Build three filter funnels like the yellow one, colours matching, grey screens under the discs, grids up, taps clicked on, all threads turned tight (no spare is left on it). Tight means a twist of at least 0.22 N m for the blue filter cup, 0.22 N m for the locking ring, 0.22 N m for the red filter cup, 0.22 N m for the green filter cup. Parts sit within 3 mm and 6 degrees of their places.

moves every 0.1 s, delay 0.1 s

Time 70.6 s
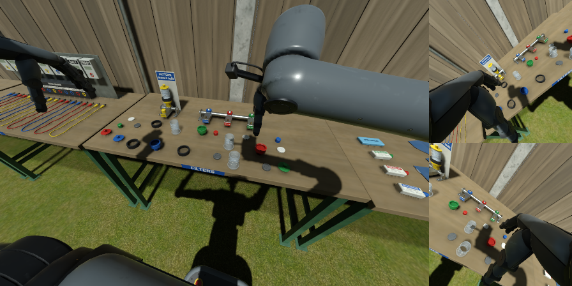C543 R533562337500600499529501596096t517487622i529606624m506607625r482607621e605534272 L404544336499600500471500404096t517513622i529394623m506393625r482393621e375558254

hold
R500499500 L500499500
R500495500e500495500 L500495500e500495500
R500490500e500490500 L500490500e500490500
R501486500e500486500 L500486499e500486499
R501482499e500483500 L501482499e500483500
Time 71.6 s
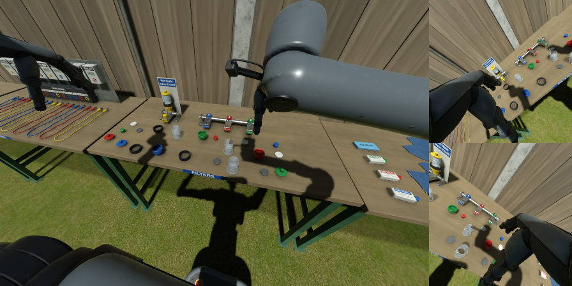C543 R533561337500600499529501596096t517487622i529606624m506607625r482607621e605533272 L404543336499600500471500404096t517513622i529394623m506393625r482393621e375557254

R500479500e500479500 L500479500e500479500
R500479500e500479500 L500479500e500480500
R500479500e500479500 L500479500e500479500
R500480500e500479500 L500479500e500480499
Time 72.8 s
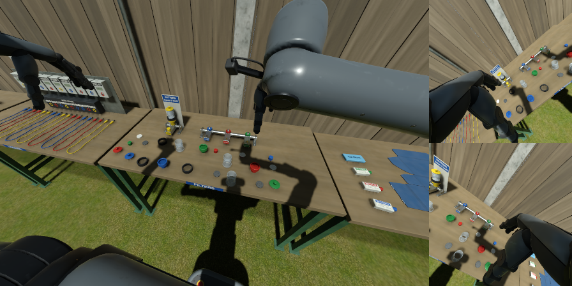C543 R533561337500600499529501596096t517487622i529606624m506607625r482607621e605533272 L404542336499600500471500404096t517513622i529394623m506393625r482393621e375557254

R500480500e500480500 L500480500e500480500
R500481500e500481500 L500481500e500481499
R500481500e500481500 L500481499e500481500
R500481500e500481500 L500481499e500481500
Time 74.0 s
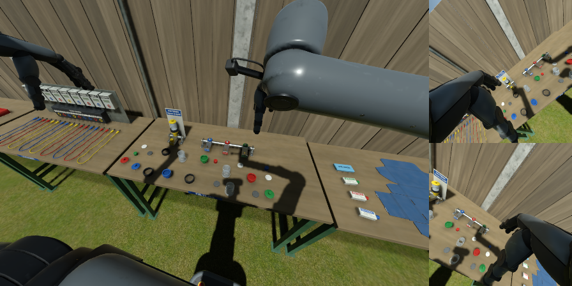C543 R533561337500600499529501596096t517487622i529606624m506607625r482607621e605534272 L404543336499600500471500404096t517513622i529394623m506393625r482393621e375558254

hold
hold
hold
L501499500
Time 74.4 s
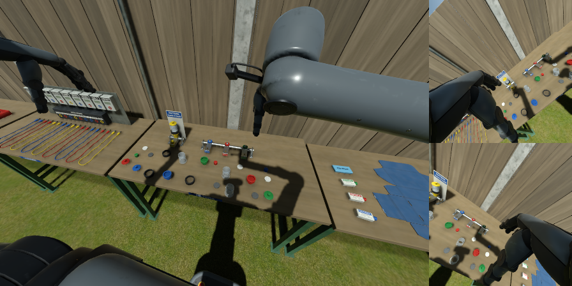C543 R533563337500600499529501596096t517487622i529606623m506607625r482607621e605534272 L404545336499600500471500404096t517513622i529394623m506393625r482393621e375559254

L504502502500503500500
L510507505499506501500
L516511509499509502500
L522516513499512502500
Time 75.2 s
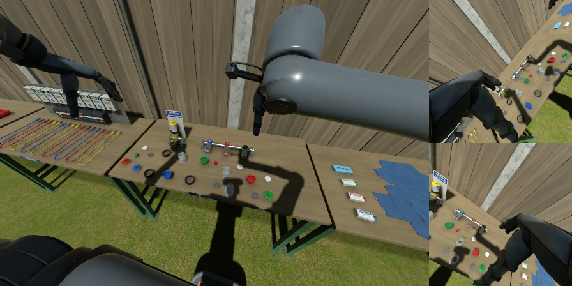C543 R533562337500600499529501596096t517487622i529606623m506607625r482607621e605534272 L417555343495600497447495415096t517513622i529394623m506393625r482393621e376557259

L541541511498523500500e503495514
L541545508498524499500e503494513
L541549504498524498500e504491514
L538552500498523498500e504492513
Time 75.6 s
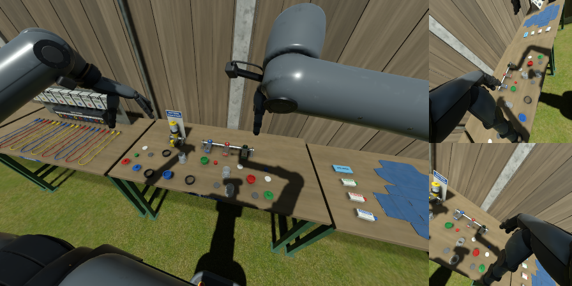C543 R533562337500600499529501596096t517487622i529606623m506607625r482607621e605534272 L434572348493600495421492439096t517513622i529394623m506393625r482393621e377553265

L534554496499522497500
L530554492499520496500
L524554488499517495500
L517554486500514495500e504492508
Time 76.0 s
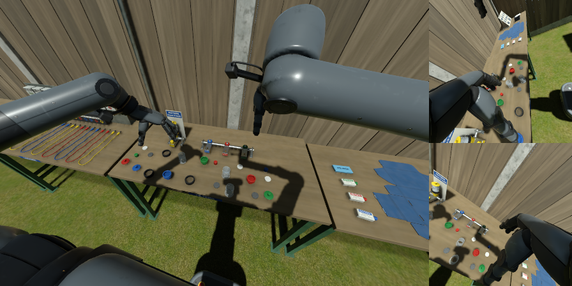C543 R533562337500600499529501596096t517487622i529606623m506607625r482607621e605534272 L449594347495600494406493468096t517513622i529394623m506393625r482393621e379548270

L511552485500512496500e504490507
L505549484500510496500e504489506
L500546483501507497500e504490505
L495542484502505498500e503489503
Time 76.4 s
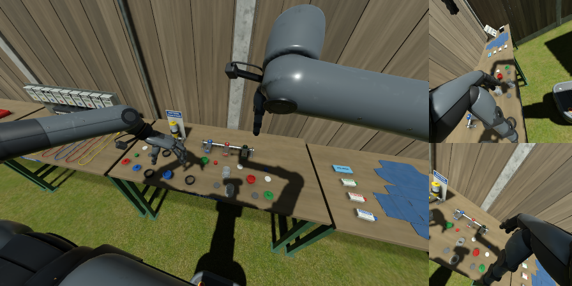C543 R533562337500600499529501596096t517487622i529606624m506607625r482607621e605534272 L455617341500600494401499487096t517513622i529394623m506393625r482393621e381544274

L490537484502503499500e503489502
L487533485502502499500e503489501
L486529486502501500500e503490501
L486524488502500501500
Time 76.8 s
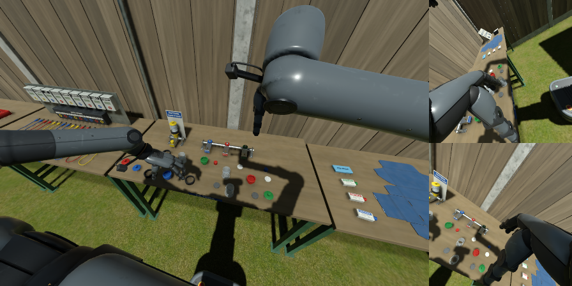C543 R533562337500600499529501596096t517487622i529606624m506607625r482607621e605534272 L451634334502600496400502492096t517513622i529394623m506393625r482393621e383540275

L486519490502499501500
L487515491502499501500
L490510494
L494506496501500501500
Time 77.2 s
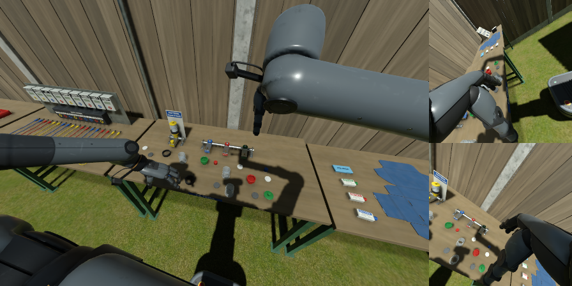C543 R533562337500600499529501596096t517487622i529606623m506607625r482607621e605534272 L446642329501600499400501492096t517513622i529394623m506393625r482393621e383537275

L497503498
hold
hold
hold
hold
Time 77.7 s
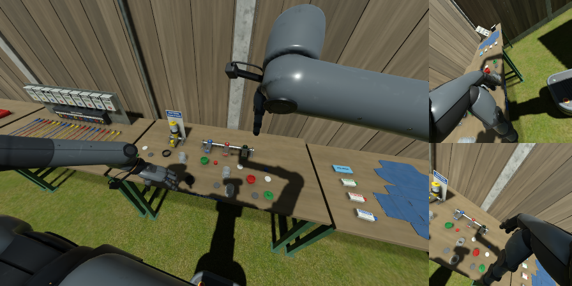C543 R533562337500600499529501596096t517487622i529606624m506607625r482607621e605534272 L444644328500600500400500492096t517513622i529394623m506393625r482393621e384537275

R502503499499499500500
R506508499496497501500
R511514498494494501500
R515520497492491502500
R518525495490489503500
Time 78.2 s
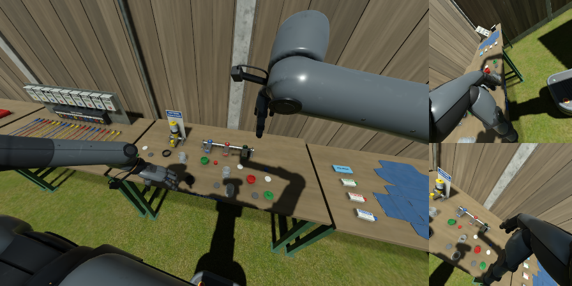C543 R535565336500600494525506597096t517487622i529606623m506607625r482607621e607536270 L444644328500600500400500492096t517513622i529394623m506393625r482393621e384537275

R521530493488487504500
R525534491488485505500e519525481
R527537488489483507500
R529539485490481509500
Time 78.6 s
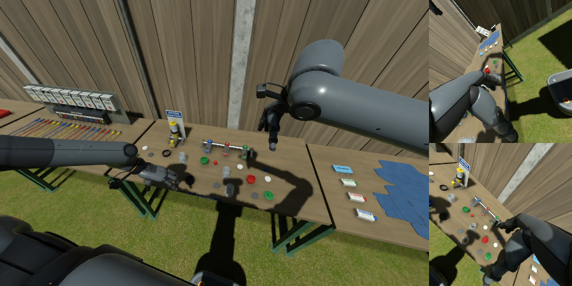C543 R544578333497597477505523597096t517487622i529606623m506607625r482607621e614545264 L444644328500600500400500492096t517513622i529394623m506393625r482393621e384537275

R531541482492481510500 L500500499
R533542479494481511500
R533542476497481512500e515519460
R533541474500481512500e514515456
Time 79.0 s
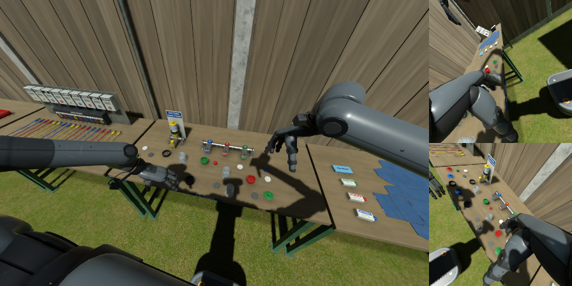C543 R556596325491593464474533591096t517487622i529606623m506607625r482607621e623554249 L444644328500600500400500492096t517513622i529394623m506393625r482393621e383537274

R533541472503483512500e511509454
R533540471506485510500e507504456
R533538470508486508500e505499456
R532536470510488507500
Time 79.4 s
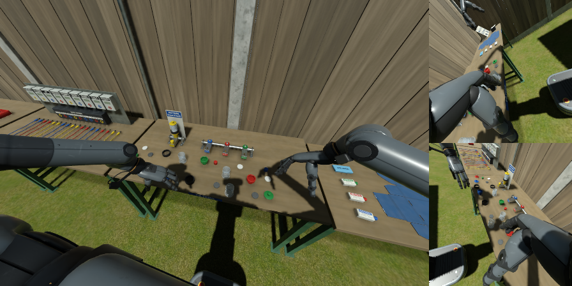C543 R570613313484592464447523582096t517487622i529606623m506607625r482607621e628558229 L444644328500600500400500492096t517513622i529394623m506393625r482393621e384536274

R531534470511490504500
R529531470511491501500
R528528471511492499500
R527526473511493498500
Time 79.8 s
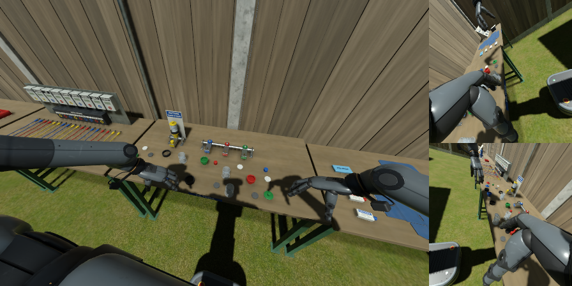C543 R583628300482595476434506575096t517487622i529606623m506607625r482607621e628553214 L444644328500600500400500492096t517513622i529394623m506393625r482393621e383537275

R525523474511493496500e495483481
R522520476510493494500e495485486
R519517478508494493500e495483490
R517515481507495494500e495484494
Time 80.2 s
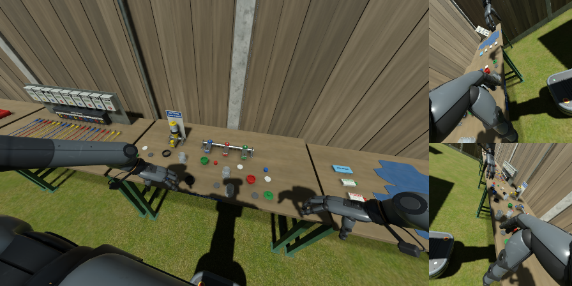C543 R594638290488599490426498568096t517487622i529606623m506607625r482607621e626545205 L444644328500600500400500492096t517513622i529394623m506393625r482393621e383537275

R515512484505496494500e496486496
R512509487504497495500
R509506490503497496500
R506505493502498497500
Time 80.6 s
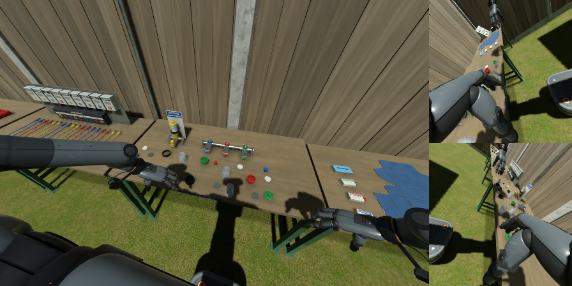C543 R600643283497600499422499563096t517487622i529606623m506607625r482607621e624539203 L444644328500600500400500492096t517513622i529394623m506393625r482393621e383537275

hold
hold
hold
R500500499 B501500502
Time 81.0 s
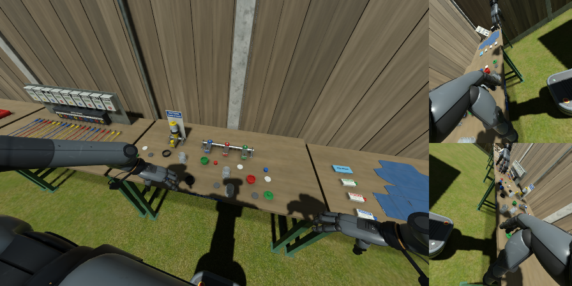C543 R602644281500600500421500561096t517487622i529606623m506607625r482607621e624538203 L444644328500600500400500492096t517513622i529394623m506393625r482393621e383537275

B506500510
R500500500 B512500523
B519501537
L499502503 B525501549
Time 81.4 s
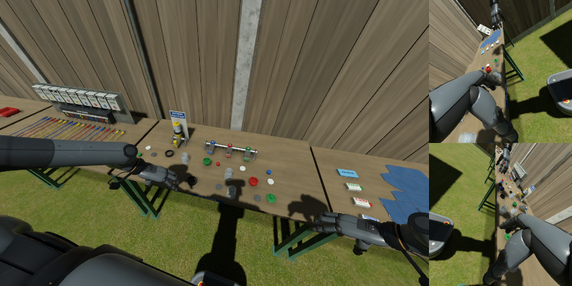C543 R602644282500600501421499562096t517487622i529606623m506607625r482607621e623538202 L444644329500600500400500492096t517513622i529394623m506393625r482393621e384537277

R499500504 B531502558
R499500503499499499500 B535502565
R499500502 B539503571
R499500501500500500500 L499500500 B541503574
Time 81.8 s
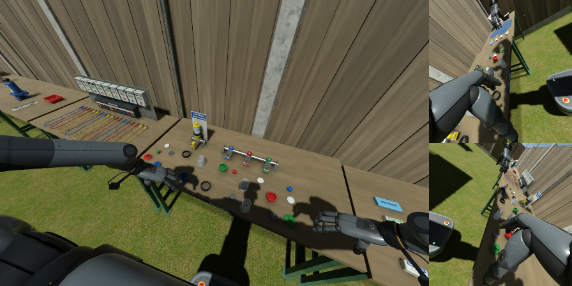C543 R602644281500600500421500561096t517487622i529606623m506607625r482607621e622538198 L444644328500600500400500492096t517513622i529394623m506393625r482393621e384537276

B542503577
B542503576
B540503574
B538503570
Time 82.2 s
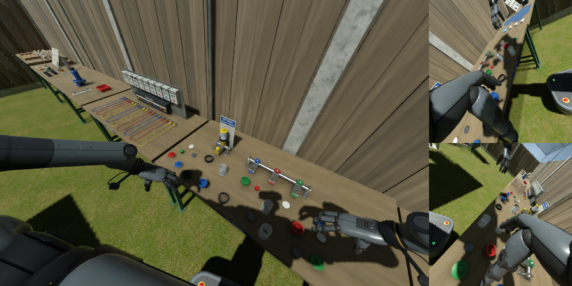C543 R602644282500600500421500561096t517487622i529606623m506607625r482607621e622538197 L443644328500600500400500492096t517513622i529394623m506393625r482393621e384537275

B535502563
R499499498 B530502554
B524502544
B519501534
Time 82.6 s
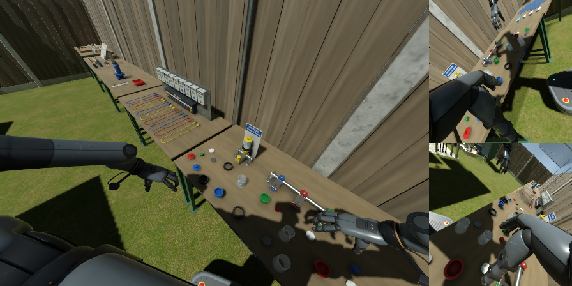C543 R602644281500600500421500561096t517487622i529606623m506607625r482607621e623538199 L444645328500600500400500492096t517513622i529394623m506393625r482393621e384537275

R500499497 L501499498 B512501521
B505501508
R501500497 B504501496
B511501483
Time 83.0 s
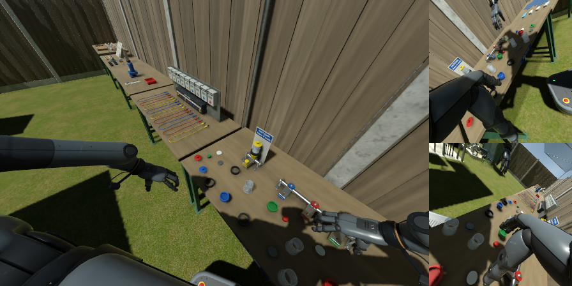C543 R602644281500600500421500561096t517487622i529606623m506607625r482607621e624538202 L444645328500600500400500492096t517513622i529394623m506393625r482393621e383537274

B520500468
R502501503 L502501504 B528499453
L503502507 B535499440
R502502502 B540498431
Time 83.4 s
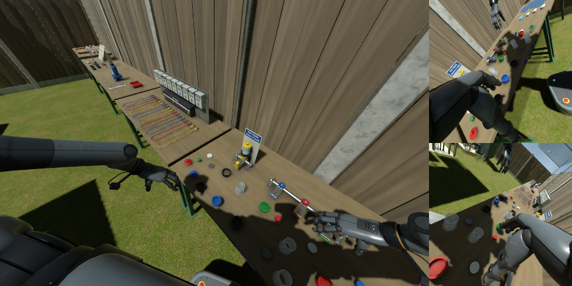C543 R603644281500600500421500561096t517487622i529606623m506607625r482607621e624538205 L444644329501600500400501492096t517513622i529394623m506393625r482393621e382537271

L502500500 B544497423
L502499498 B547496418
B548496419
B548496421
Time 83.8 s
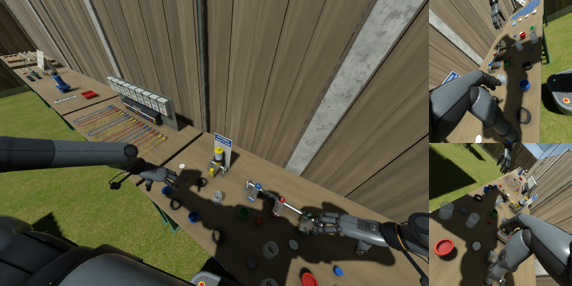C543 R602644281500600500421500561096t517487622i529606623m506607625r482607621e623537205 L445644329500600500400500492096t517513622i529394623m506393625r482393621e381538269

B546496425
B542496432
B536497441
B529498454
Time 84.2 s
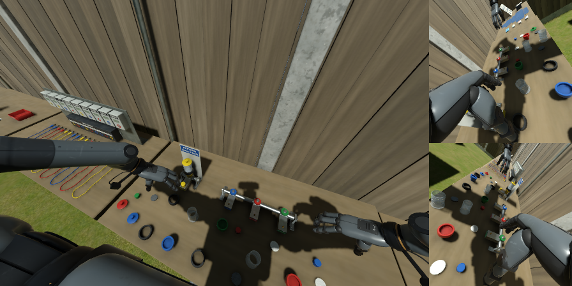C543 R602645280500600500421500561096t517487622i529606623m506607625r482607621e623537203 L444645328500600500400500492096t517513622i529394623m506393625r482393621e381538269

B522498467
R498498498 L498499497 B514499480
R498498500 L497499498
R498499500 L497500498
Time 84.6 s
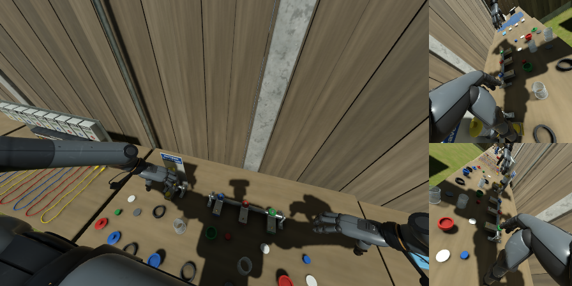C543 R602645281500600500421500561096t517487622i529606623m506607625r482607621e623537202 L444644328500600500400500492096t517513622i529394623m506393625r482393621e382538273

hold
hold
hold
hold
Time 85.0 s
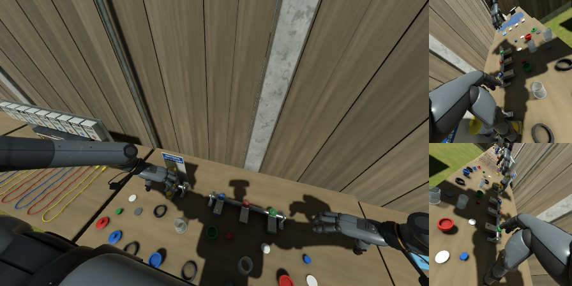C543 R602644281500600500421500561096t517487622i529606623m506607625r482607621e624538204 L444644329500600500400500492096t517513622i529394623m506393625r482393621e384537275

hold
hold
L499499499
hold
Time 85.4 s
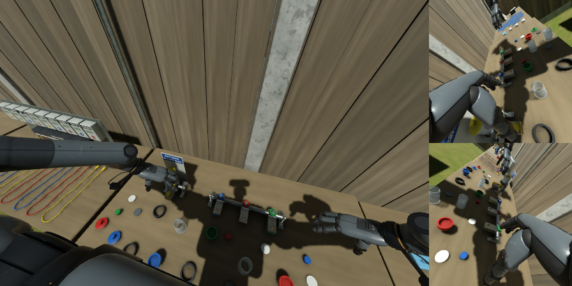C543 R602644281500600500421500561096t517487622i529606623m506607625r482607621e624538203 L444644328500600500400500492096t517513622i529394623m506393625r482393621e383537274

R499502499t500503501i500497501m500497500r500497500 L498501500t500497501i500503501m500503500r500503500 B500500500
R495509496500499500500t500508502i499492501m500491500r501491500 L487507499500501500500t500492502i499508501m500509500r501509500
R490518491500497500500t500511501i499489501m500488500r501488500 L475513498500502500500t500489501i499511501m500512500r501512500
R485526486500496500500t500511501i499488500m500488500r501489500 L464517497500503500500t500489501i499512500m500512500r501512500
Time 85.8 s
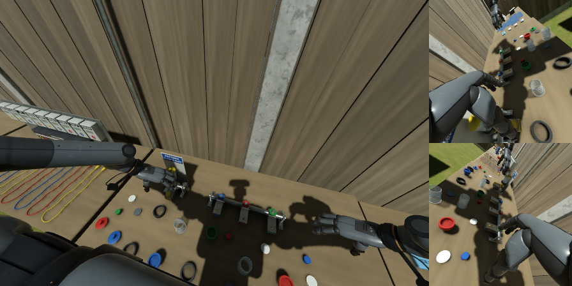C543 R601647280500600500420500560091t517493623i528600625m506601625r483600621e624539203 L440646328500600500400500493091t517507623i528400625m506399625r483399621e383537274

R484532484500495500500t500511500i499489500m500488500r501488500 L457520495500503500500t500489500i499511500m500512500r501512500
R489540490500494500500t500511500i499488500m500488500r501488500 L453522495500503501500t500489500i499512500m500512500r501512500
R497544497500494500500t500511500i499488500m500488500r501488500 L453522495500503501500t500489500i499512500m500512500r501512500
R500544500500495500500t500511500i499489500m500488500r501488500 L454522496500504501500t500489500i499511500m500512500r501512500
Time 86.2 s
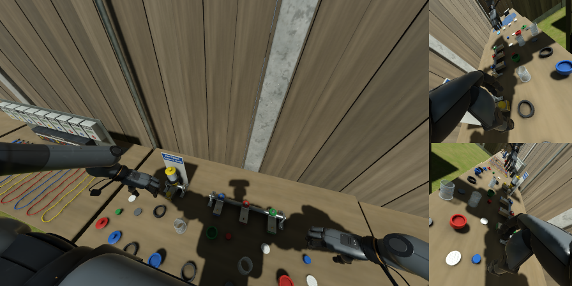C543 R596662275500600500416500554062t517507624i527584625m506585625r484585621e626551201 L422655326500600500400500497062t517493624i527416625m506415625r484415621e383540274

R501541501500495499500t500510500i500495500m500493500r500495500 L454522495500504501500t500490500i500505500m500507500r500505500
R499533500500496499500t500509500i500495500m500495500r500495500 L453522495500503500500t500492500i500505500m500505500r500505500
R499523500t500501500m500498500r500497500 L452522495500503500500t500499500m500502500r500503500
R499512499500499500500t501511498i499489498m500494499r500497500 L452522495500503501500t501488498i499511498m500506499
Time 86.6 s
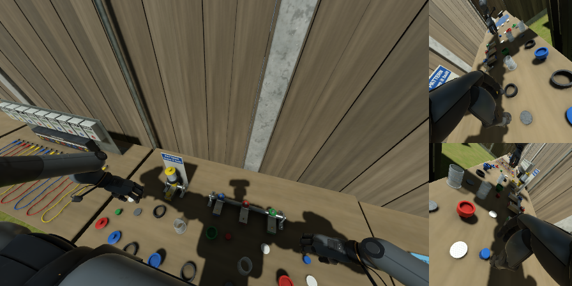C543 R595678275500600500412500548041t517518624i526576625m506576625r485576621e625569202 L402665324501600500400501502042t517482624i526424625m506424625r485424621e379549271

Rt500500499i500499500m500499500 L453522496500504501500t500500499i500501500m500501500
Rt500510498i500495499m500497499 L456521496500504501500t500490498i500505499m500503499r500501500
R501500500t499497501i500504501m500501501 L460520496500503501500t499503501i500496501m500499501
Rm500501500 L470520497500502501500
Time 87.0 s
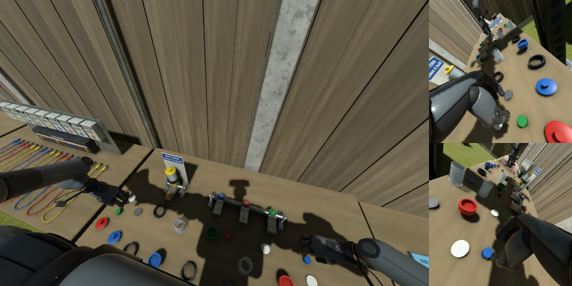C543 R596680275500600500412500547030t517524622i526570624m506572624r485574621e625572202 L383674322501600500400501508031t517476622i526430624m506428624r485426621e379563269

L483518498
L493511500t500502500
hold
hold
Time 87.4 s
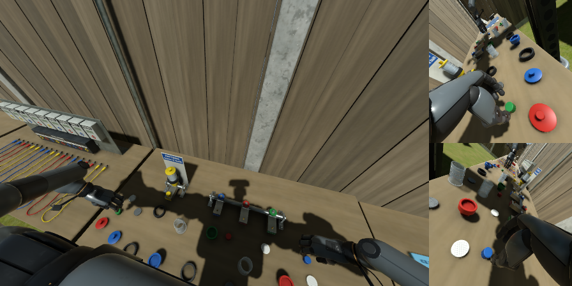C543 R596680275500600500412500548037t517520624i526573625m506574624r485574621e625572202 L376680322500600500400500509037t517480624i526427625m506426625r485426621e381573270

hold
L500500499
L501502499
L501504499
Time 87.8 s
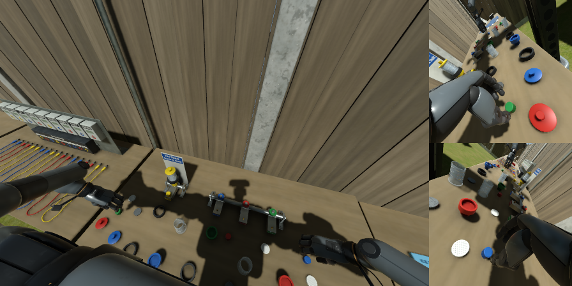C543 R596680275500600500412500548037t517520624i526573625m506574624r485574621e625572202 L376680322500600500400500509037t517480623i526427625m506426625r485426621e380573270

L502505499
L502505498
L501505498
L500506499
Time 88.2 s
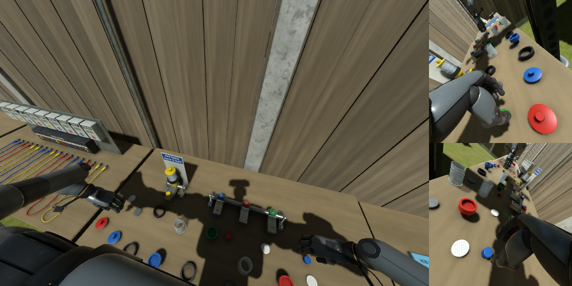C543 R596680275500600500412500548037t517520624i526573625m506574624r485574621e625572202 L377682321500600500400500509037t517480623i526427625m506426625r485426621e381574269

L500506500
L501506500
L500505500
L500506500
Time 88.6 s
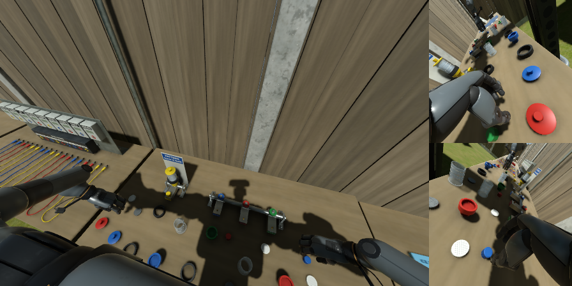C543 R596680275500600500412500548037t517520624i526573625m506574624r485574621e625572202 L377685321500600500400500509037t517480623i526427625m506426625r485426621e381577270

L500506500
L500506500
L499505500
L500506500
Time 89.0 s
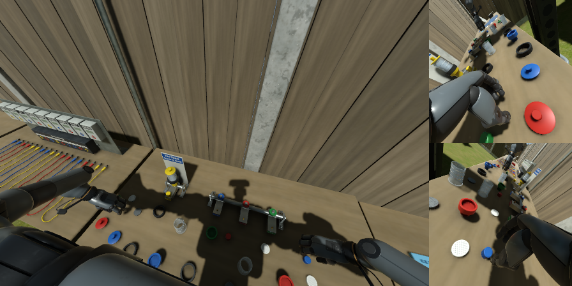C543 R596680275500600500412500548037t517520624i526573625m506574624r485574621e625572202 L377687321500600500400500509037t517480623i526427625m506426625r485426621e382579270

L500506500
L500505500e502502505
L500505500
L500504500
